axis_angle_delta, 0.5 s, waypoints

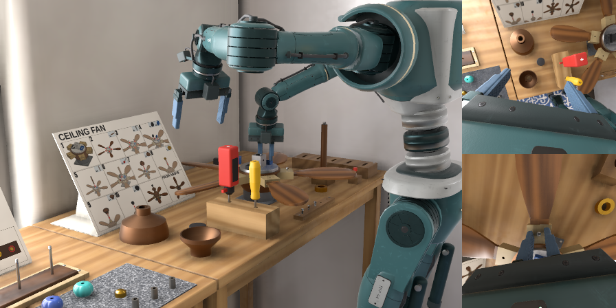R 549 -187 888, 12 -17 -98, -87 -50 -2, 22. L 446 297 1102, 31 -15 -94, -42 -91 0, 110. Base. Camera -422 1430 1358, 55 -80 -23, -83 -56 -1

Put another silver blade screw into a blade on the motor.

right position: -1.8 0.6 4.3; rotation: -0.07 0.09 0.99 4.3
left position: 0.0 0.0 0.0; gripper: 11.0
base: 0.0 0.0 0.0
